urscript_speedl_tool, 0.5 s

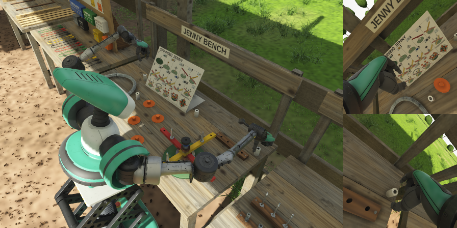R 469 1008 860, 2 100 -1, 79 -1 61, 45, tips 15 6 125, 15 87 126, 7 44 74, -10 40 66, -22 39 59. L -171 784 1384, 1 100 2, -84 2 -54, 16, tips 15 -25 124, 15 -68 126, 7 -43 74, -10 -40 66, -21 -39 59. Base. Camera 1081, 0 67 74, 100 0 0

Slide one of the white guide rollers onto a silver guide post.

speedl(in_tool([0.004, 0.000, 0.040, 0.00, 0.00, 0.00]), a=5) # right
rq_move(167) # right
set_thumb([0.000, 0.020, 0.000]) # right
set_index([0.000, -0.019, 0.000]) # right
set_middle([0.000, 0.000, 0.000]) # right
set_ring([0.000, 0.000, 0.000]) # right
set_little([0.000, 0.000, 0.000]) # right
speedl(in_tool([0.000, 0.000, 0.000, 0.00, 0.00, 0.00]), a=5) # left
rq_move(213) # left
set_thumb([0.000, 0.000, 0.000]) # left
set_index([0.000, 0.000, 0.000]) # left
set_middle([0.000, 0.000, 0.000]) # left
set_ring([0.000, 0.000, 0.000]) # left
set_little([0.000, 0.000, 0.000]) # left
set_base([0.000, 0.000, 0.000])
